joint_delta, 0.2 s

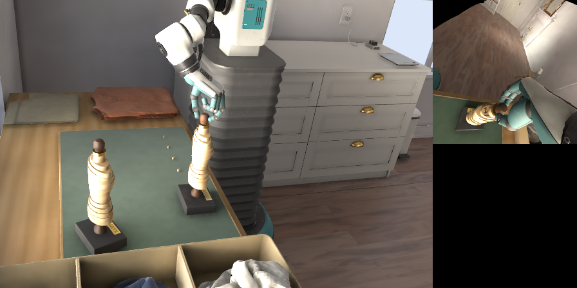R joints 60 23 65 53 -112 -60, 588 -329 306, 0 -1 -100, 38 92 -1, 22, tips 15 23 125, 24 60 125, 6 60 126, -10 40 66, -22 39 59. Torso joints 382. Base. Camera 1642 -700 822, -82 32 -47, 30 95 11

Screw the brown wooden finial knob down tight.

R454511582491539618497t500501500i500495500m500501499r500500499l500500499 B500500500
